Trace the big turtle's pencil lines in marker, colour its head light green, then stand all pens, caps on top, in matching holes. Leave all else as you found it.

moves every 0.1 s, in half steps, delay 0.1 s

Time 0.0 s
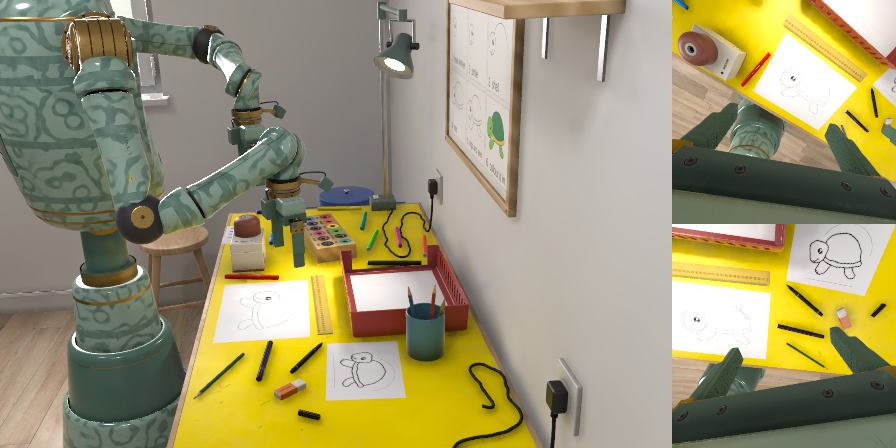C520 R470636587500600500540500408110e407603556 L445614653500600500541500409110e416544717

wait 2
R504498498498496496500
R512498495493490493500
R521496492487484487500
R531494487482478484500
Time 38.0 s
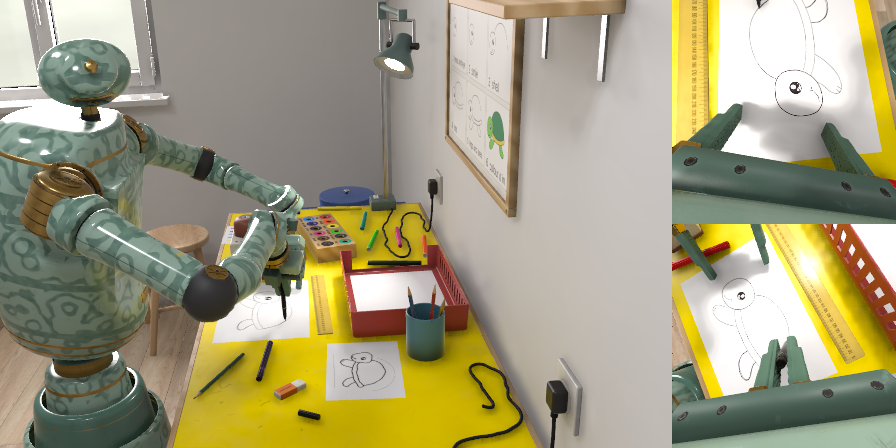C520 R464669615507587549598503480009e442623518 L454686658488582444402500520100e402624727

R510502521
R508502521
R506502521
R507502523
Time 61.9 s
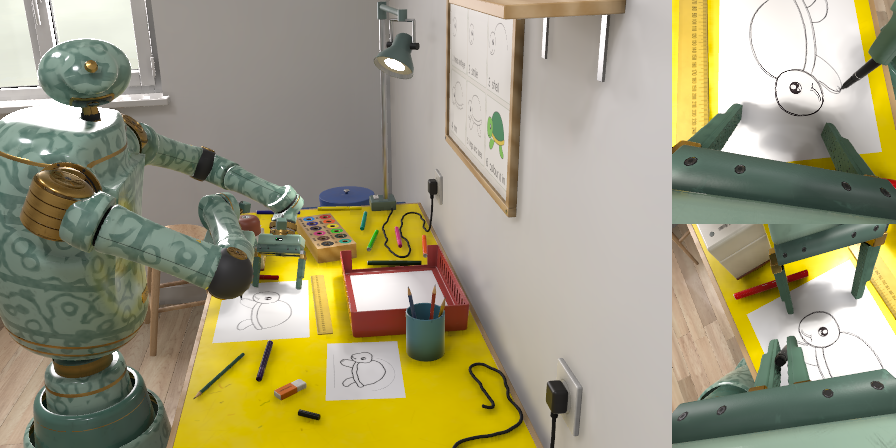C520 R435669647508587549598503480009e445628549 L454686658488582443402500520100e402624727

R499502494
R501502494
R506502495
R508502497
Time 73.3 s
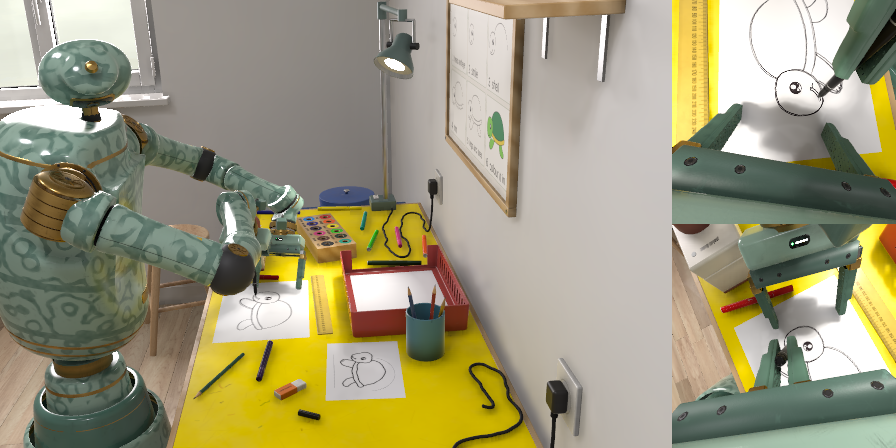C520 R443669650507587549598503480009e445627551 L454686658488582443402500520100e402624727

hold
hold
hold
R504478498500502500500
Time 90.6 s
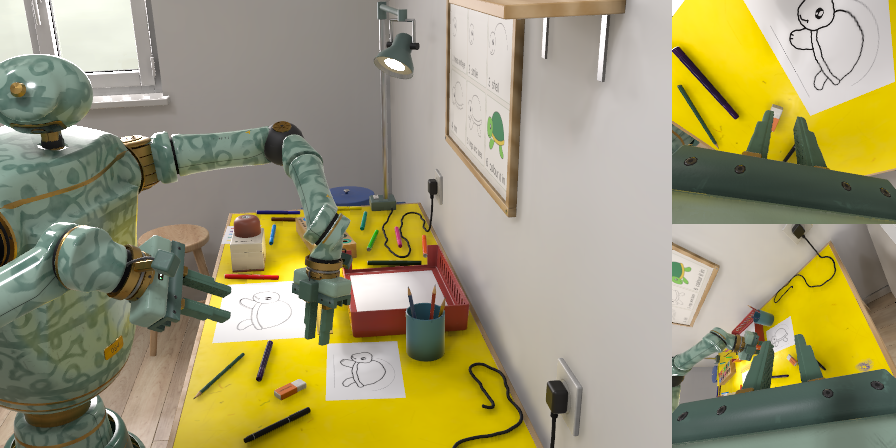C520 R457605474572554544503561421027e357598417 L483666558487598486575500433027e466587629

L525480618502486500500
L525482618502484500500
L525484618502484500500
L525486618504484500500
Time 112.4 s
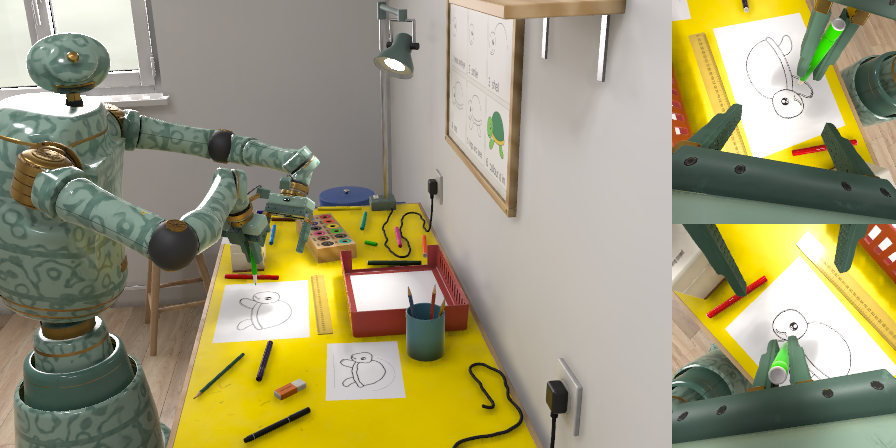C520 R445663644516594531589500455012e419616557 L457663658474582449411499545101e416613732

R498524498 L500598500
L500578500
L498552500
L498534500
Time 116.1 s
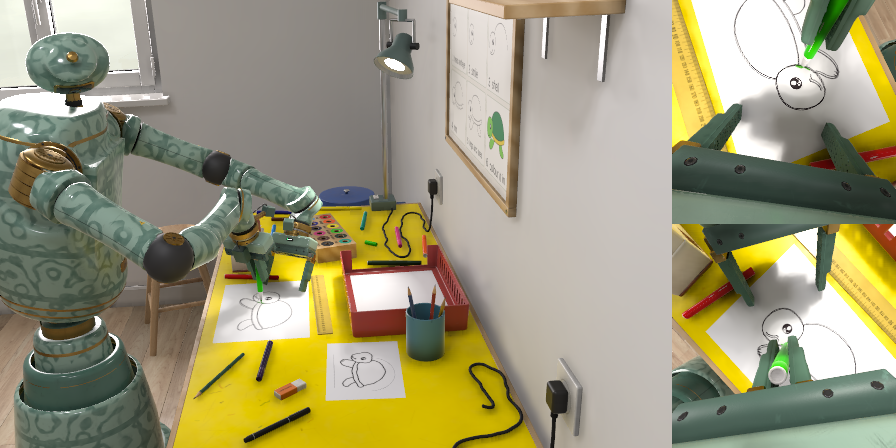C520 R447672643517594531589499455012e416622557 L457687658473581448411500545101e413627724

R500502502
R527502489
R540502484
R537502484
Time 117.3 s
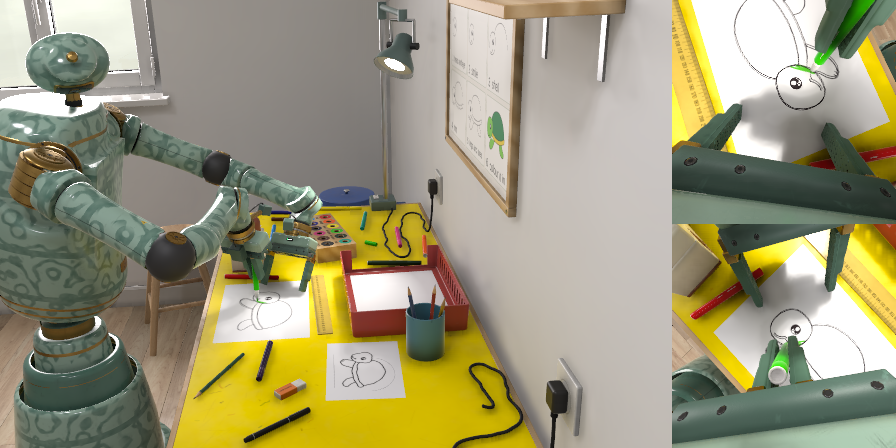C520 R446672645516594531589500455012e417623558 L457687658473581448411500545101e413627724

R538502482
R527502489
R508502499
R487502509
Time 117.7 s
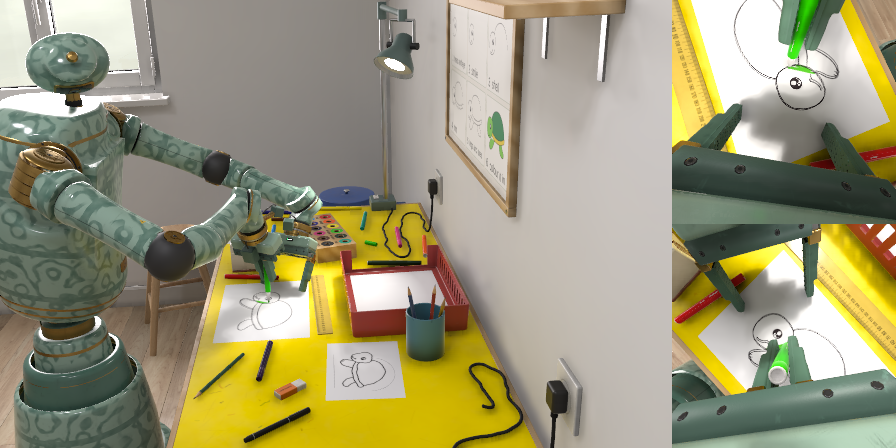C520 R453672641516594531589500455012e417622557 L457687658473581448411500545101e413627724

R466502520
R456502523
R462502520
R473502515
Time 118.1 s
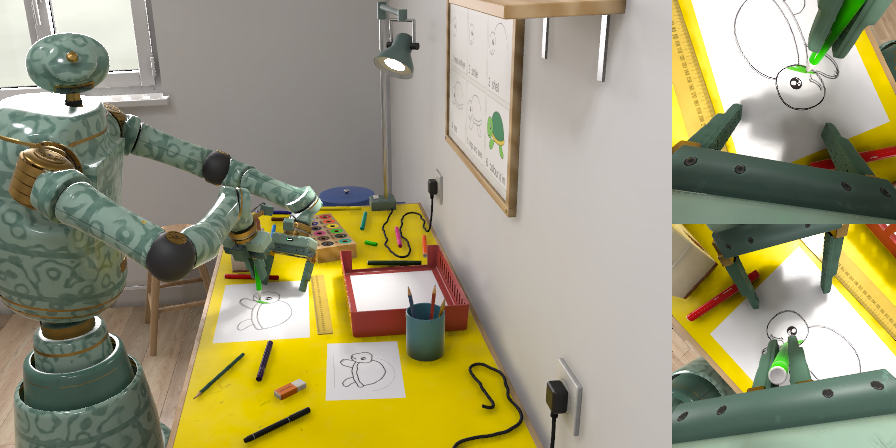C520 R446672645517594531589499455012e417622558 L457687658473581448411500545101e413627724

R496502504
R519502494
R538502484
R548502477
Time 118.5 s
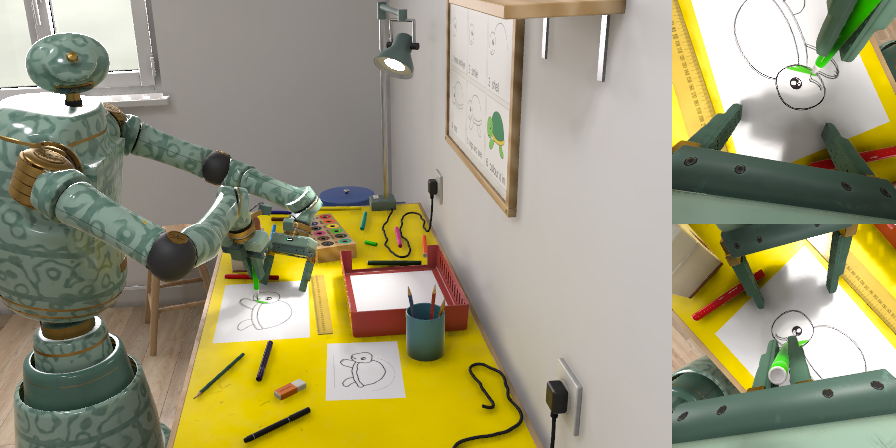C520 R446672645516594531589500455012e417623559 L457687658473581448411500545101e413627724

R544502479
R531502487
R508502499
R485502510
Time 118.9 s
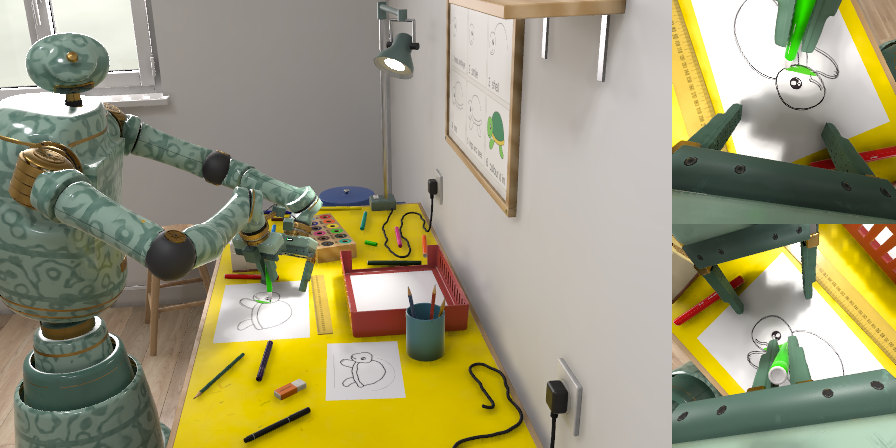C520 R453672642516594531589500455012e417622558 L457687658473581448411500545101e413627724

R462502520
R450502525
R456502525
R470502517
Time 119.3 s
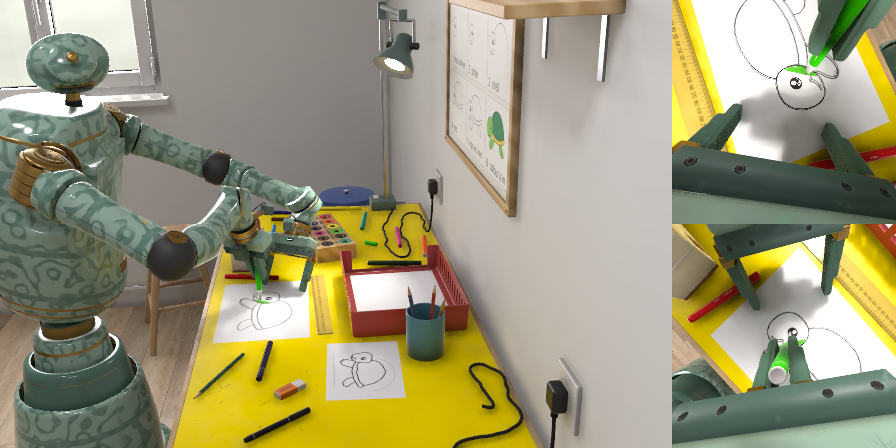C520 R445672646517594531589499455012e417622559 L457687658473581448411500545101e413627724

R496502504
R521502492
R544502479
R554502474
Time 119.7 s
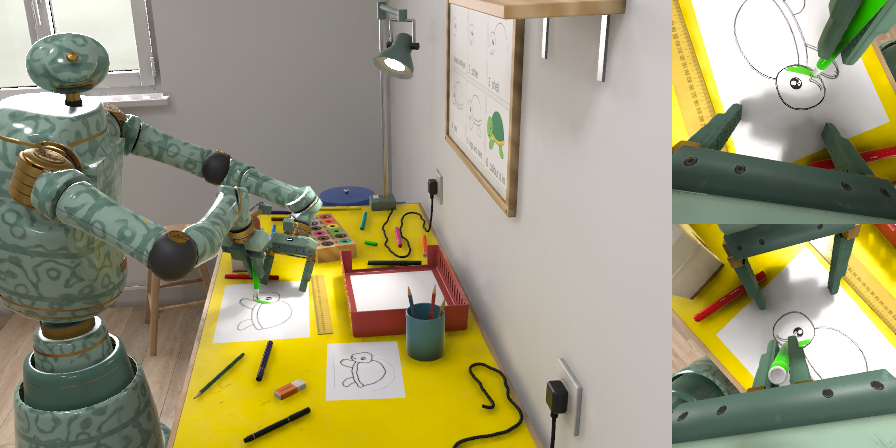C520 R446672646516594531589500455012e418623560 L457687658473581448411500545101e413627724

R548502477
R533502486
R508502499
R481502512
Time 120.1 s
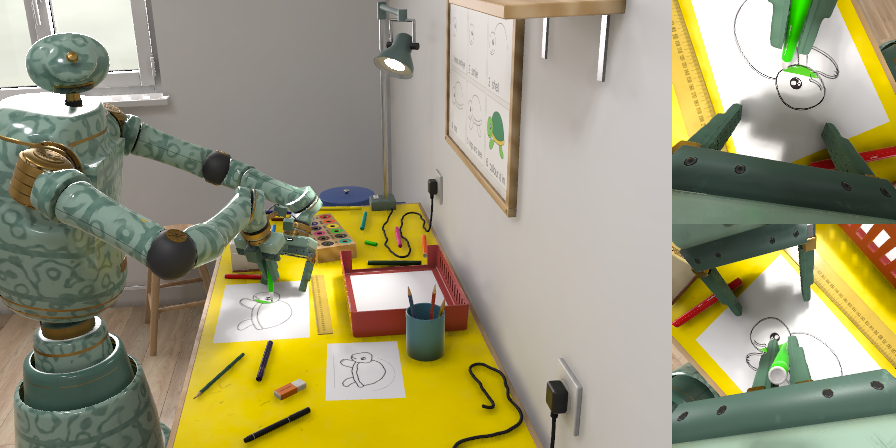C520 R454672642516594531589500455012e418621558 L457687658473581448411500545101e413627724

R458502523
R447502528
R452502525
R468502518
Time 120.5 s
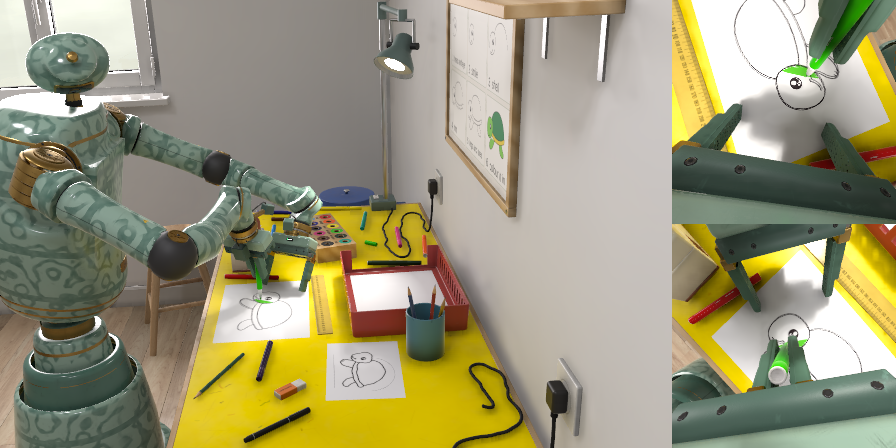C520 R445672647517594531589499455012e418622559 L457687658473581448411500545101e413627724

R496502504
R521502492
R546502479
R559502472
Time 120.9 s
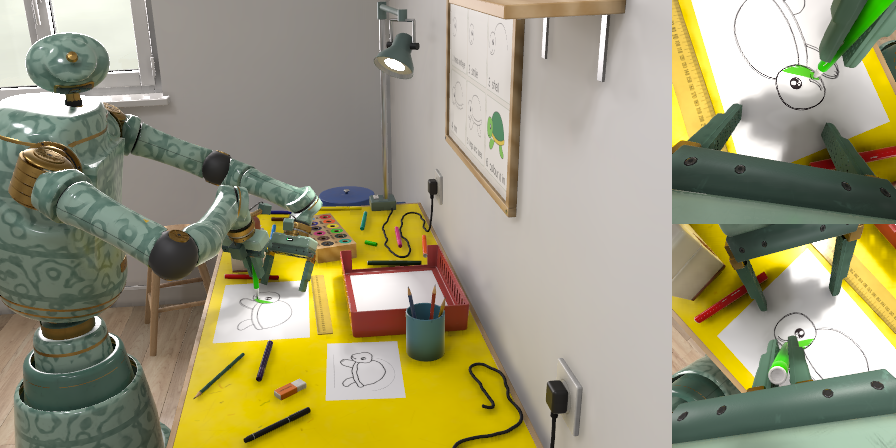C520 R446672647516594531589500455012e418622560 L457687658473581448411500545101e413627724

R554502474
R535502484
R508502499
R481502512
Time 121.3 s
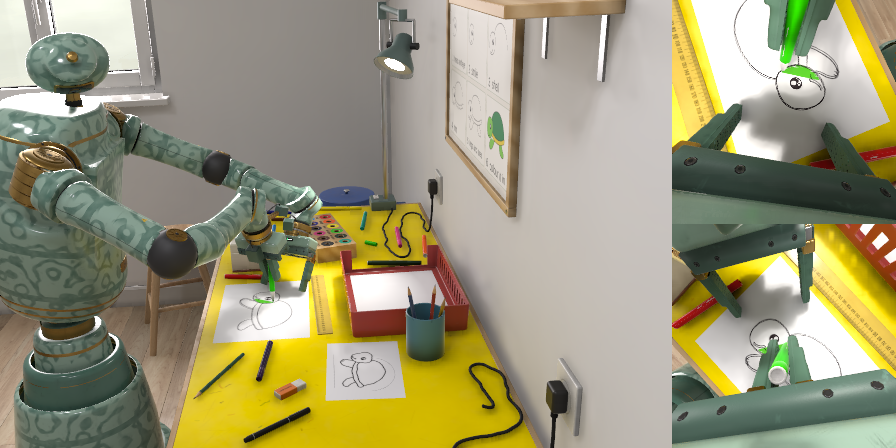C520 R455672642516594531589500455012e418621559 L457687658473581448411500545101e413627724

R454502525
R445502528
R464502520
R487502507
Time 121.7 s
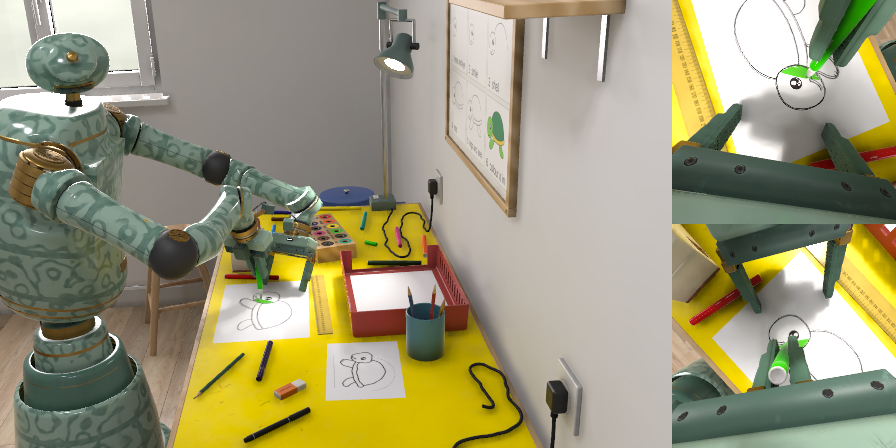C520 R446672647517594531589499455012e418622560 L457687658473581448411500545101e413627724

hold
hold
R487502507
R479502512
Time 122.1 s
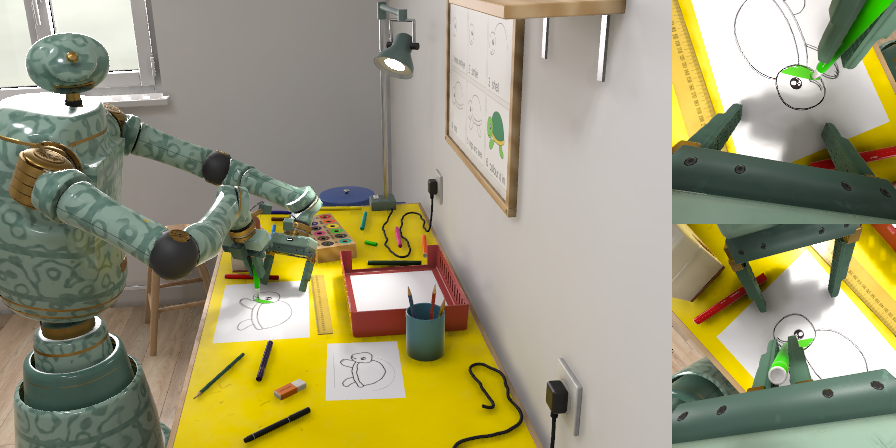C520 R445672648516594531589499455012e418622560 L457687658473581448411500545101e413627724

R500502504
R527502489
R542502481
R538502482
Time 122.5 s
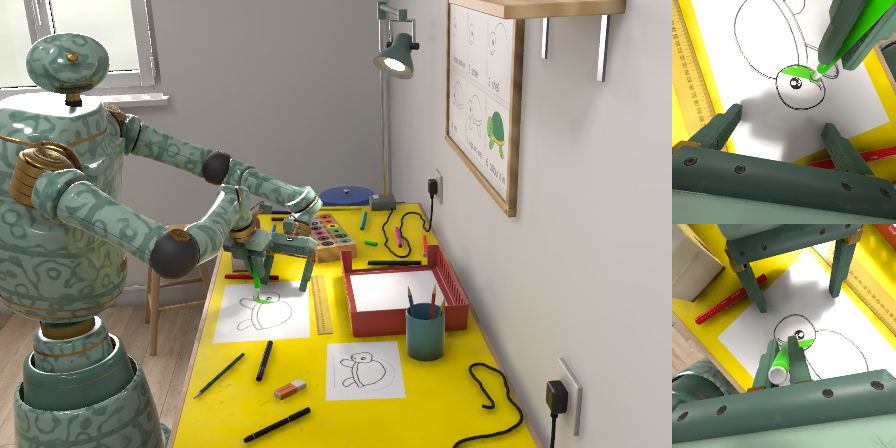C520 R446672647516594531589500455012e418622561 L457687658473581448411500545101e413627724

R510502497
R477502514
R460502524
R462502522
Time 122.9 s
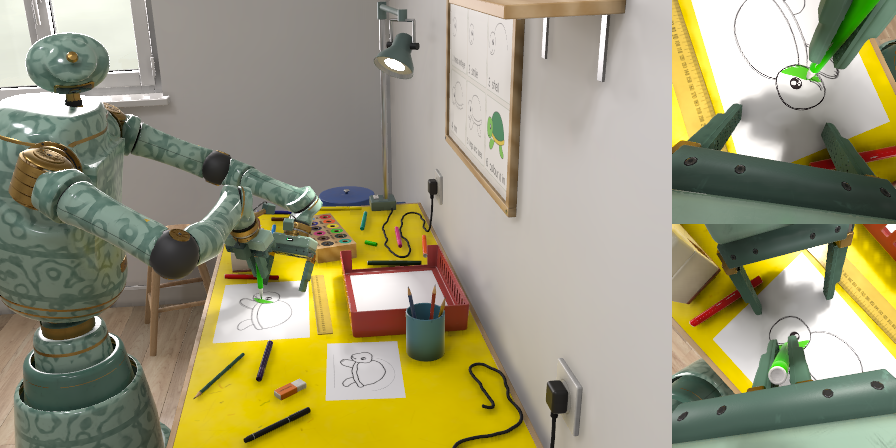C520 R446672648517594531589499455012e418622560 L457687658473581448411500545101e413627724

R490502505
R521502490
R538502484
R537502486
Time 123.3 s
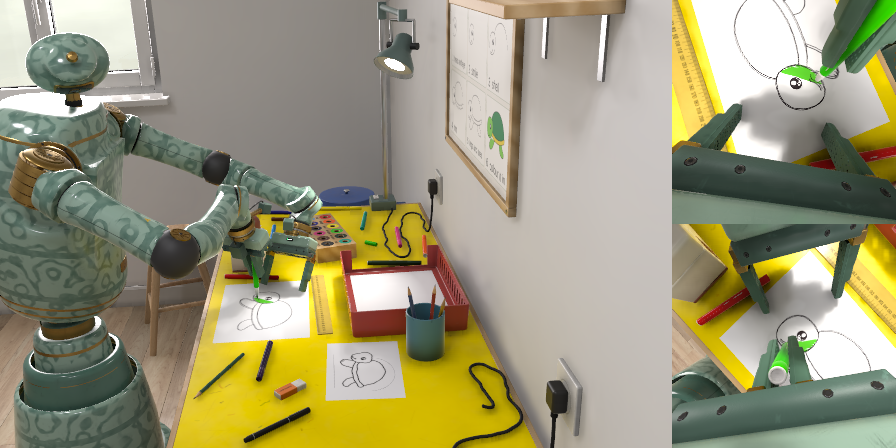C520 R446672648516594531589500455012e418622561 L457687658473581448411500545101e413627724

R510502497
R479502512
R464502522
R466502520
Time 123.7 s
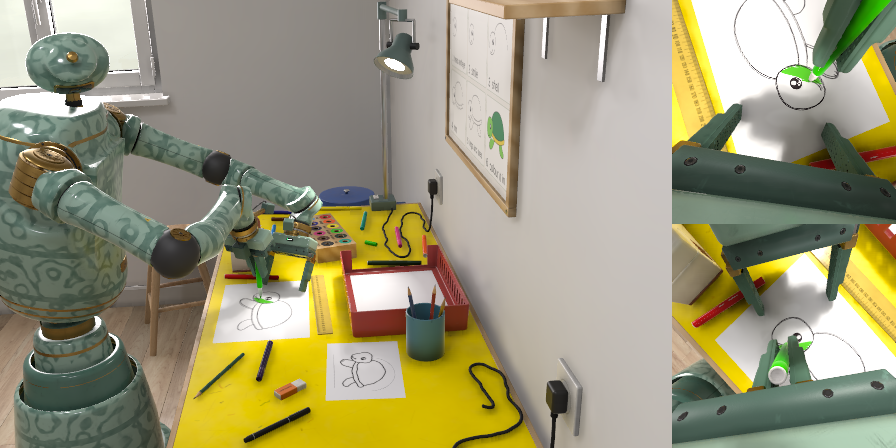C520 R446672649517594531589499455012e419622561 L457687658473581448411500545101e413627724

R492502505
R521502492
R538502484
R537502484
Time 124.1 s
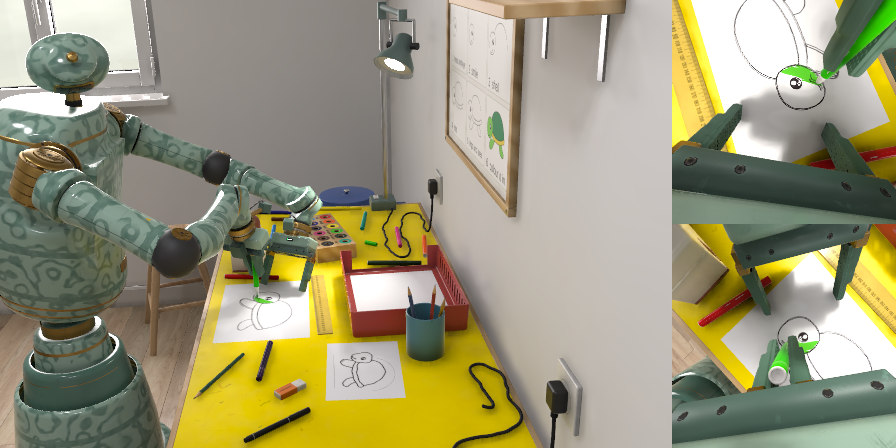C520 R446672649516594531589500455012e419622562 L457687658473581448411500545101e413627724

R508502497
R479502512
R464502520
R468502520
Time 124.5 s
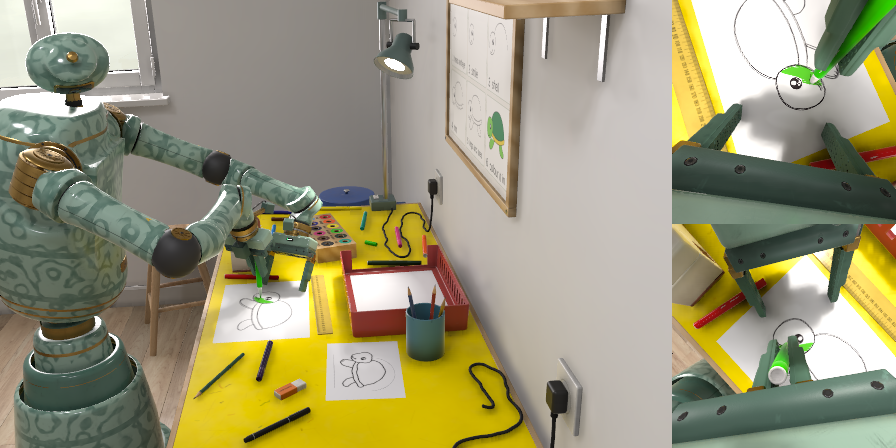C520 R446672649517594531589499455012e419622562 L457687658473581448411500545101e413627724

R495502507
R521502492
R538502482
R537502484
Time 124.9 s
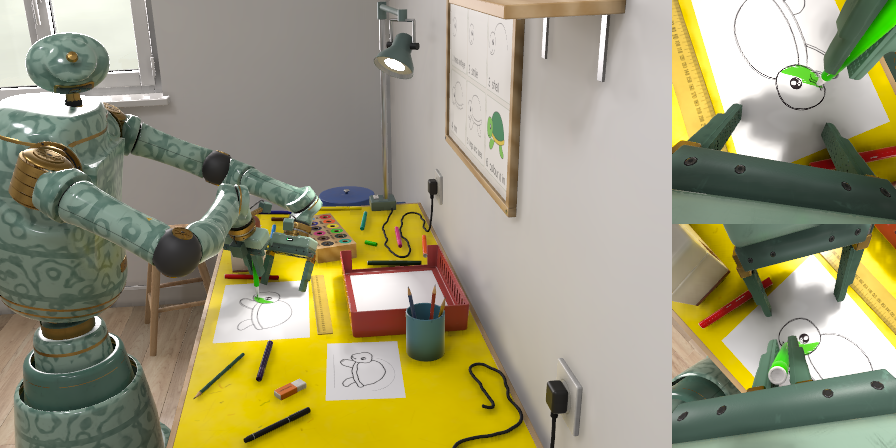C520 R446672650516594531589500455012e419622563 L457687658473581448411500545101e413627724

R508502499
R479502512
R466502520
R468502520
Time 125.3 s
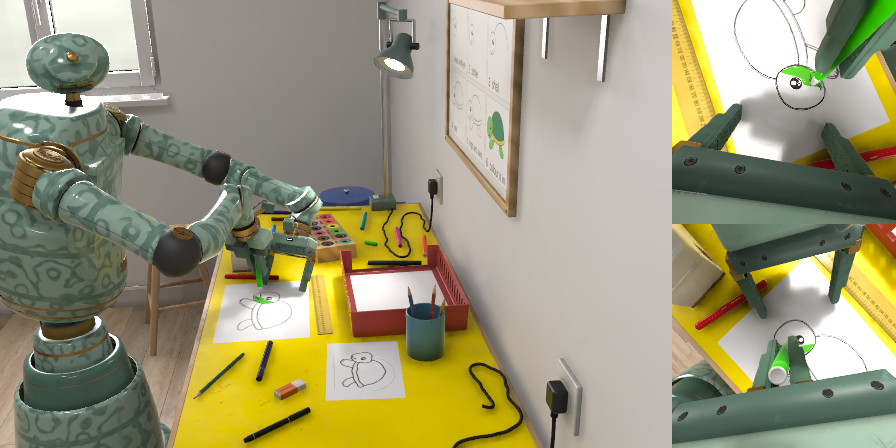C520 R446672650517594531589499455012e419622563 L457687658473581448411500545101e413627724

R495502507
R523502489
R538502482
R537502484
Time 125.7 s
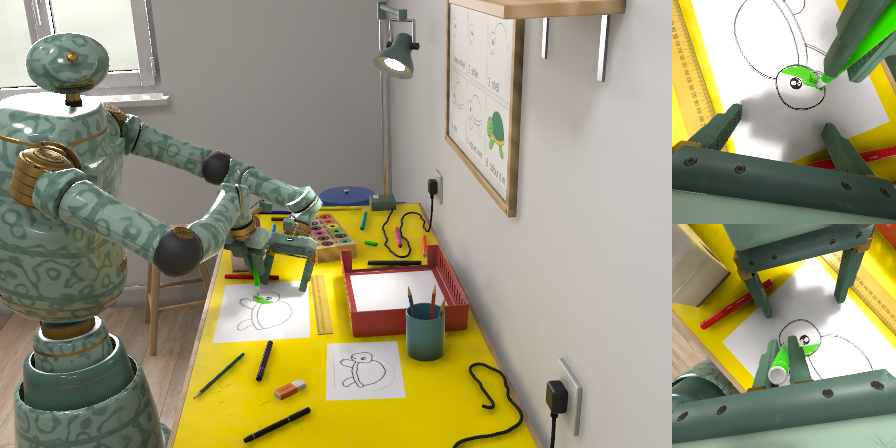C520 R446672650516594531589500455012e419622563 L457687658473581448411500545101e413627724

R508502499
R479502512
R464502520
R466502520
